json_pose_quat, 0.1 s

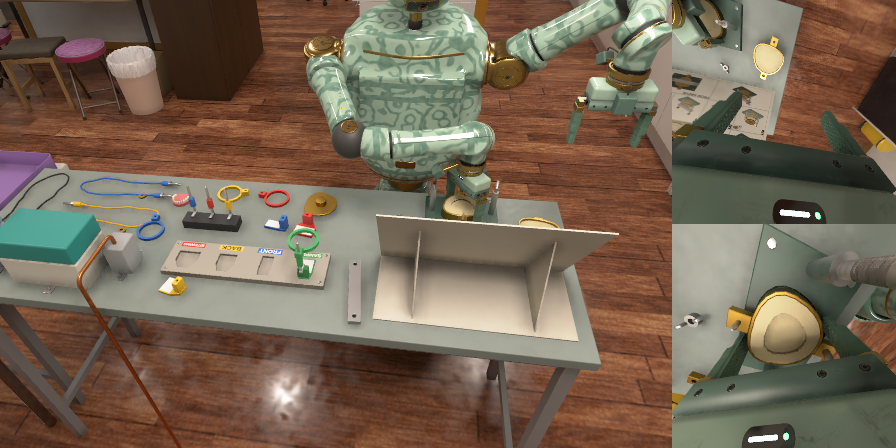R 351 161 32, 0 0 -100, -82 -58 0, 103. L 430 399 305, 0 0 -100, 0 100 0, 110. Base. Camera 1342 30 855, -72 -15 -67, -17 98 -4
{"right": {"position": [0.351, 0.161, 0.032], "rotation": [0.001, -0.889, 0.459, 0.000], "gripper": 0.103}, "left": {"position": [0.430, 0.399, 0.305], "rotation": [0.000, 0.000, 1.000, 0.000], "gripper": 0.110}, "base": [0.000, 0.000, 0.000]}

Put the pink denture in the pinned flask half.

{"right": {"position": [0.352, 0.161, 0.049]}, "left": {"position": [0.429, 0.396, 0.293], "rotation": [0.000, -0.014, 1.000, 0.000]}}
